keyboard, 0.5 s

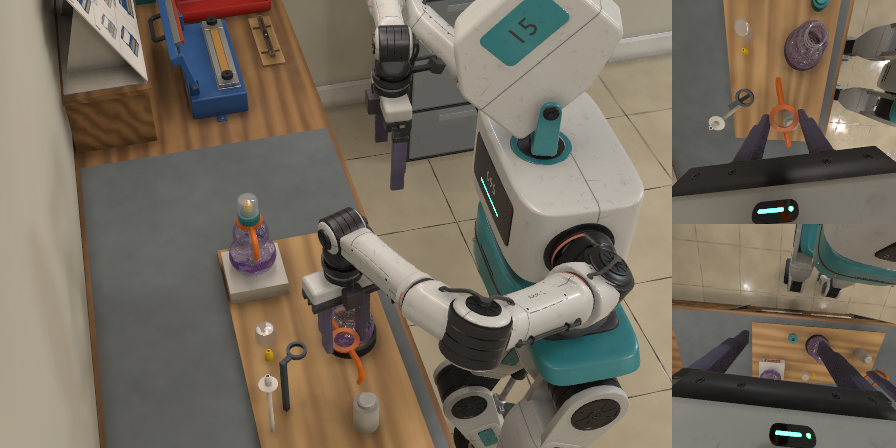R 86 1222 1424, 0 100 0, 18 0 -98, 128. L -1 1342 1091, 1 100 0, 90 0 44, 53. Camera 1533, -1 70 72, 100 1 0

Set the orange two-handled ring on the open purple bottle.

L> r23 w121 e10 x10
